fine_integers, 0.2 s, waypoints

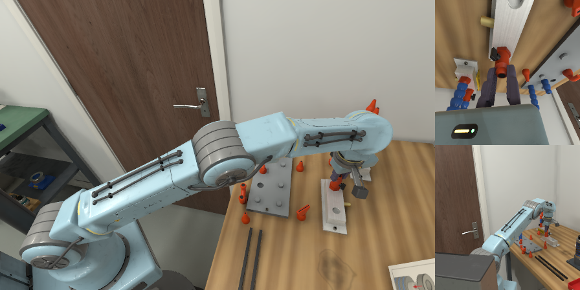R 717 -242 91, 6 12 -99, -91 41 -1, 18. Camera 263 -406 633, 35 64 -69, 81 -57 -12
71704,-24172,9142,-16392,25431,1010,1785

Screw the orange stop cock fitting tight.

72036,-23890,9193,-10823,28138,647,0
